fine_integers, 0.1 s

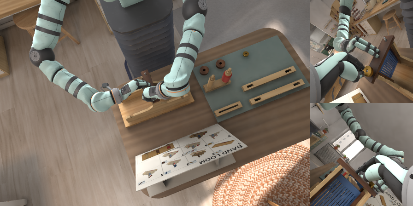R 438 -107 225, -1 72 -69, -1 69 72, 0, tips 11 46 100, 19 47 107, 3 51 110. L 505 -101 238, 0 -1 -100, 38 92 -1, 0, tips 7 -39 100, 16 -50 105, 4 -46 105. Base. Camera 822 -115 1117, -32 2 -95, 36 93 -10
43812,-10716,22493,177,-28881,-12325,0,1094,4565,10030,1887,4689,10680,251,5142,10985,50508,-10053,23832,6138,30733,-209,0,746,-3916,10046,1589,-5046,10485,374,-4605,10453,0,0,0

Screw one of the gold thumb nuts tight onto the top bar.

43986,-10873,21520,50,-28991,-12027,0,1347,4112,10191,1705,3756,10322,349,3775,10354,50648,-9771,23759,6109,30766,-141,0,1433,-5201,9471,1678,-3587,9919,385,-4038,10179,-12,-7,-2
